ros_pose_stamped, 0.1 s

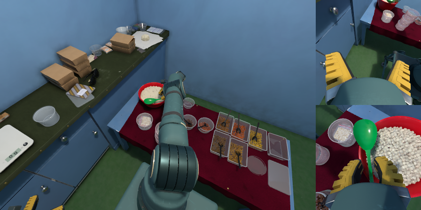R 356 -709 143, 44 48 -76, 74 -67 1, 28. L 441 99 247, 17 -79 -59, -97 -23 2, 87. Camera 46 -67 916, 30 -55 -78, -88 -47 0
right_pose: {position: {x: 0.3564, y: -0.7091, z: 0.1431}, orientation: {x: -0.857, y: -0.383, z: -0.317, w: 0.137}}
right_gripper: {position: 0.0281}
left_pose: {position: {x: 0.4414, y: 0.0985, z: 0.2471}, orientation: {x: 0.701, y: -0.551, z: 0.349, w: 0.288}}
left_gripper: {position: 0.0870}

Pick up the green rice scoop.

right_pose: {position: {x: 0.3617, y: -0.7015, z: 0.1286}, orientation: {x: -0.857, y: -0.386, z: -0.315, w: 0.133}}
right_gripper: {position: 0.0258}
left_pose: {position: {x: 0.4414, y: 0.0986, z: 0.2472}, orientation: {x: 0.701, y: -0.551, z: 0.349, w: 0.289}}
